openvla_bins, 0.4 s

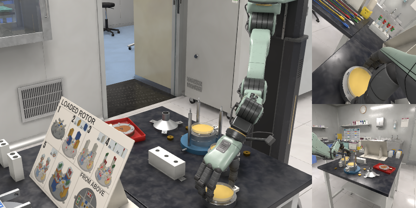R 199 267 1210, -3 92 38, -78 22 -59, 86, tips 19 2 148, 27 108 150, 5 108 150, -16 103 146. Base. Camera 749, 0 -92 -38

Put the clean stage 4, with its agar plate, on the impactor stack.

128 128 128 128 128 128 231 128 120 128 128 137 128 128 137 128 128 140 128 128 128 128
